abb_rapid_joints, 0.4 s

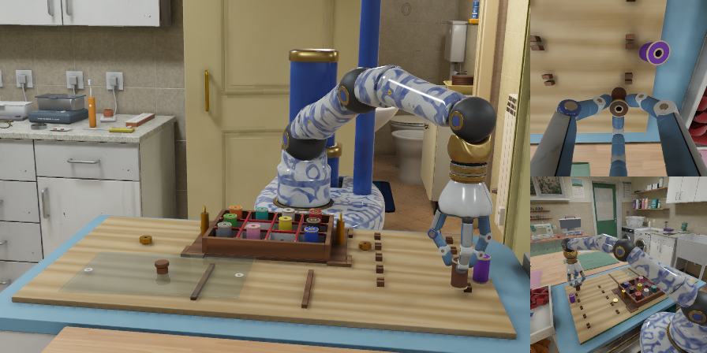R joints -27 56 14 43 -11 82 -24, 588 329 76, -1 1 -100, 50 87 0, 21, tips 0 -19 145, 17 9 146, -16 9 145. Torso joints 478. Base. Camera 1688 158 501, -96 -15 -25, -16 99 1
MoveAbsJ [-26.7,55.9,13.6,43.1,-10.8,82.1,-24.1], vmax, fine, tool0;
g_MoveTo 21.5;
Set_thumb [0.0,-18.9,145.4];
Set_index [16.6,9.5,145.6];
Set_middle [-16.1,8.6,145.2];
Set_torso [478.3];
Set_base [0.0,0.0,0.0];

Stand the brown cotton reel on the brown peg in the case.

MoveAbsJ [-20.3,40.9,14.4,61.4,-9.1,79.0,-27.0], vmax, fine, tool0;
g_MoveTo 6.7;
Set_thumb [0.0,-5.7,139.4];
Set_index [-2.0,-1.3,135.2];
Set_middle [1.0,-0.5,135.2];
